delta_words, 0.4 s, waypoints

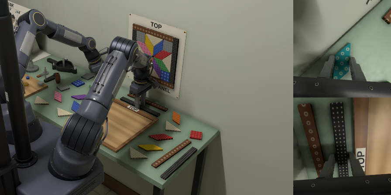R 20 973 1465, 0 100 0, -60 0 -80, 32. L -158 971 1667, 41 91 3, 8 0 -100, 34. Camera 991, 3 54 84, 100 -5 0

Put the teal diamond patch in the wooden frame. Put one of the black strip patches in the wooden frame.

R right 0 close 13 L left 1 tipaway 0 close 5
